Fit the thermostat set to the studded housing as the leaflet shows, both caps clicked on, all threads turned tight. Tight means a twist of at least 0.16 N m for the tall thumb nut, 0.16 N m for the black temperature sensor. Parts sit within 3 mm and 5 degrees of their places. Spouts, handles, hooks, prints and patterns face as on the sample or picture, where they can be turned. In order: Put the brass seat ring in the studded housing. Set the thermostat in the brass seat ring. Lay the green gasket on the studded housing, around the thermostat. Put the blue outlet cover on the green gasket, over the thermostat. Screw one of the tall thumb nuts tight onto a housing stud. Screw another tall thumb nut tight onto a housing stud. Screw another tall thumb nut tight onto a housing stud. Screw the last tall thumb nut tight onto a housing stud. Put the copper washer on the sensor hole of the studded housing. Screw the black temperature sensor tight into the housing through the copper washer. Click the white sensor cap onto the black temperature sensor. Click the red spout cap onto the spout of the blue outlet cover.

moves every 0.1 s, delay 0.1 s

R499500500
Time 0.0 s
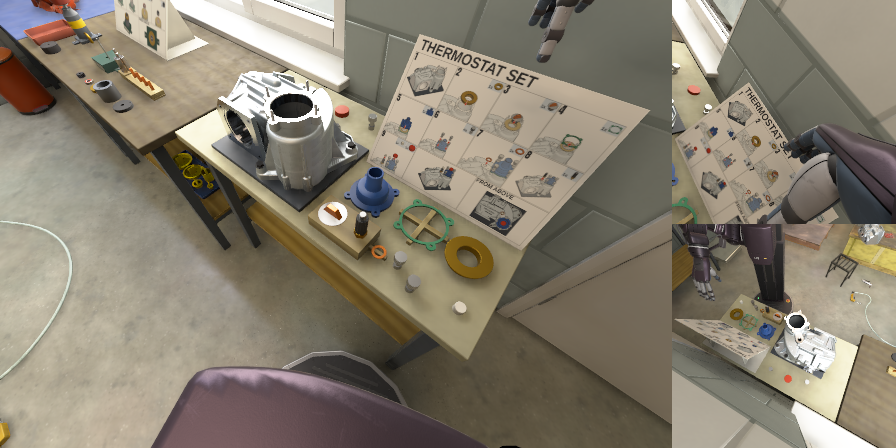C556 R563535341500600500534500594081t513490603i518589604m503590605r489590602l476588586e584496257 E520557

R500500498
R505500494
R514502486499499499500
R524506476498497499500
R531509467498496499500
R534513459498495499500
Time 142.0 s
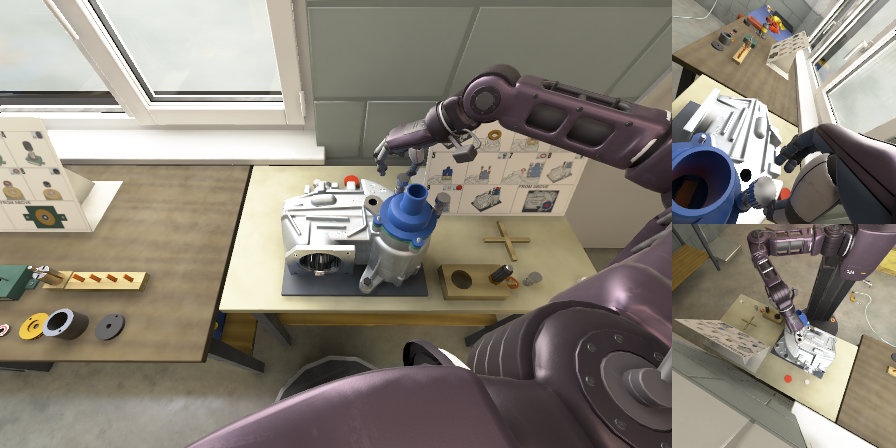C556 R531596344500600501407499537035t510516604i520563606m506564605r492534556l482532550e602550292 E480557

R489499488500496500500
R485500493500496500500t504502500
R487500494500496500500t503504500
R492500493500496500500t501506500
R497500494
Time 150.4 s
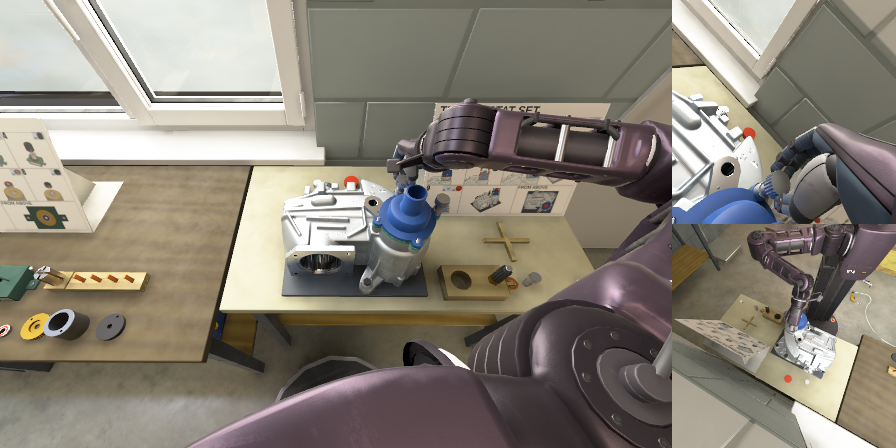C556 R534597340499600500488500599015t502525603i521551605m505554605r491536547l482535543e601551294 E480557

R500499498500473500500t504494501i500507500m500506500r500500501l500500501
R500500498500460500500t508494501i499507500l500499503
R500500499500451500500t508497501m500502500r500499505
R499499500500448500500t506499501r500499503l501498504
R499499501500447500500l500500503
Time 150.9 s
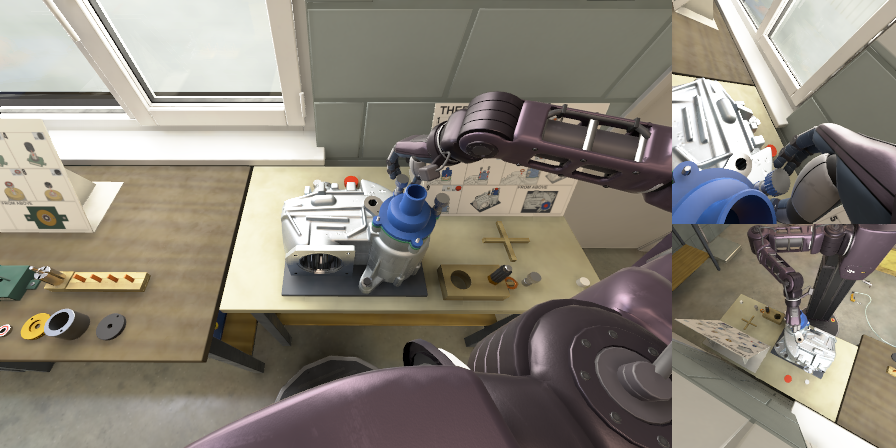C556 R534597340501600500440501580029t509518604i520559605m506560605r491535549l481534545e605550287 E480557

R498499501500447500500t502501500r500498503
R499500500500446501500t501501500l500500501
R498500499500446501500l501500501
R498499499501450501500t501504500i500491500m500496500r500501502l501499502
R498499499501461500500
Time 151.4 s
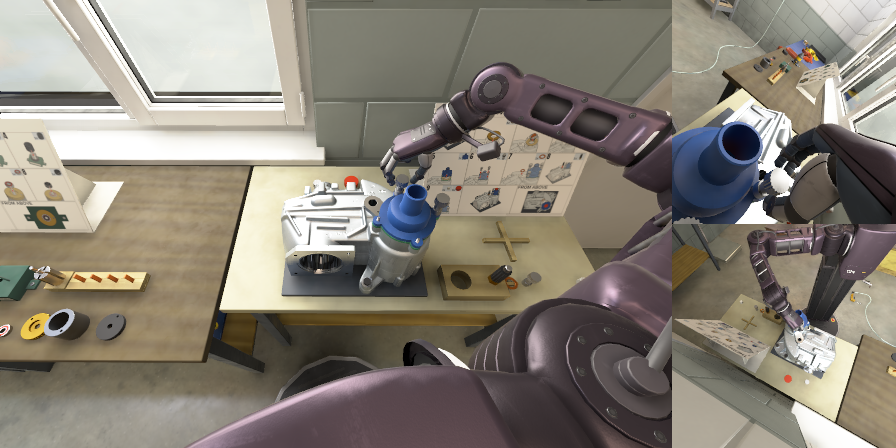C556 R534597341500600500400500499028t512519604i520560605m505559605r491533554l482533548e601551294 E480557

R499500499500475500500t501504500i500496500m500496500
R500500499500488499500t500499500i500501500m500496500
R500500499500501499500m500496500
R499500499500515499500t500511497i499493498m500496498l500500499
R499500499500528500500t502523493i498487496m499491496r500500498l500500498
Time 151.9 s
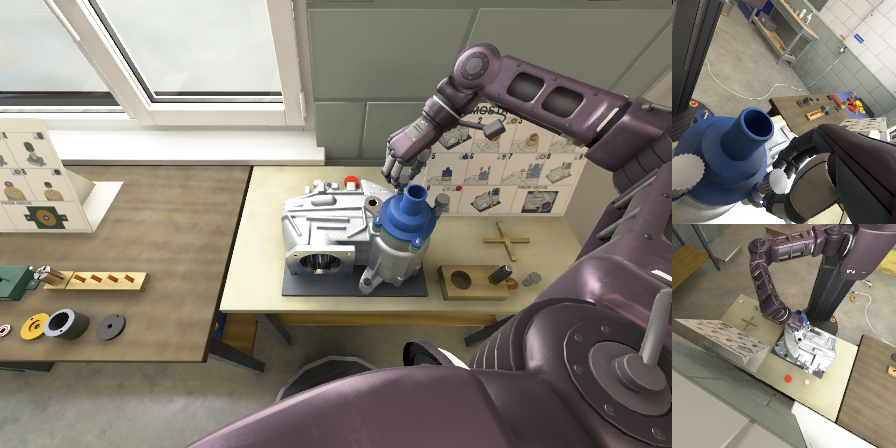C556 R534597340500600500408500461022t513521604i520556605m505554605r491534555l482533550e596552301 E480557

R500499499501541500500t502523493l501500498
R500499499501550500500t504525491i498488496m499490496r500500498l501500498
R499499500500553500500t508527489i497486495m499487494r500500498l501501498
R499499500500553501500t511529487i497484494m500485493r500500498
R499499500500554501500t515531485i496484493m500483491r500500498l500500498
